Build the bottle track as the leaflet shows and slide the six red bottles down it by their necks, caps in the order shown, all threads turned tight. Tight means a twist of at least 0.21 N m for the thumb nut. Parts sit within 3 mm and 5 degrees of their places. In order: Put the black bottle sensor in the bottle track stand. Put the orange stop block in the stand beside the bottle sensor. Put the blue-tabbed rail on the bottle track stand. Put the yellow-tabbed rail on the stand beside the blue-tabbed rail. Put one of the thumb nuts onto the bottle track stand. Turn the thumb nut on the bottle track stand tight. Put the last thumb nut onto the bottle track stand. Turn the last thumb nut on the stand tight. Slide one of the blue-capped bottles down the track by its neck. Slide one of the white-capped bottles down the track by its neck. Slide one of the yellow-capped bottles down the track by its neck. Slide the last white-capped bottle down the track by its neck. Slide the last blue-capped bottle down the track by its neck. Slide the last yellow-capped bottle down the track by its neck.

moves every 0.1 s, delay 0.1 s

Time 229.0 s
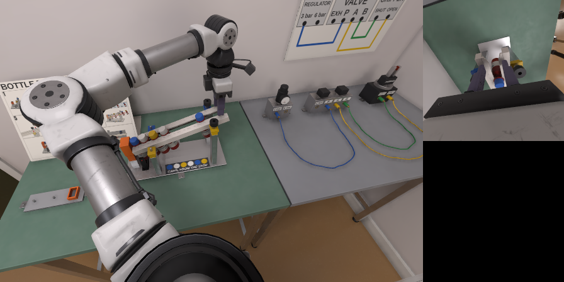C549 R506603373500600500522500402037e439553313

hold
hold
R500490500
R499482499
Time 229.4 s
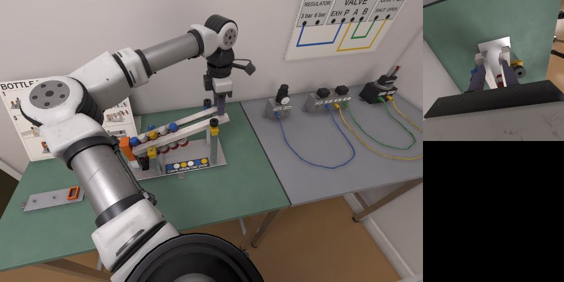C549 R506603373500600500522500402037e439553313

R494481495500500501500
R487487489500499501500
R474491479499497502500
R463495470499495503503
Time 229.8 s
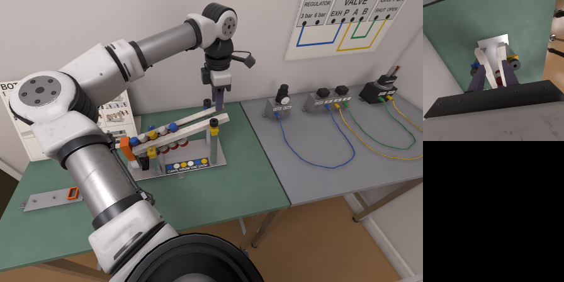C549 R503596371499600500522500402037e438550310

R455501462499494504500
R453506459499493504505
R452511457498492504500
R453515457497491505503
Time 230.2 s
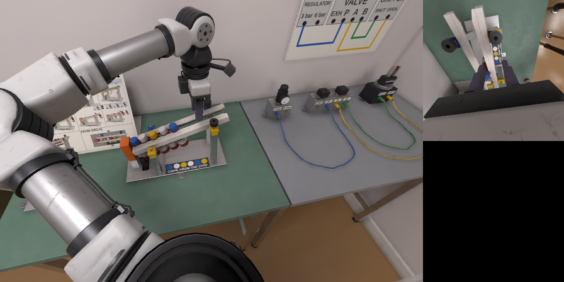C549 R486596357495600499530501405042e426548294

R453519457497491505500
R454521457497491506500
R455523457497491506500
R457524457497491505504
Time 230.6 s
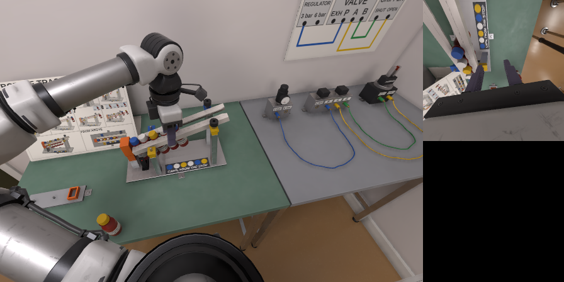C549 R467603339488599495542500409045e415550274

R457525457497491505500
R457525457497491505500
R458525457497492505500
R458525457497493504503
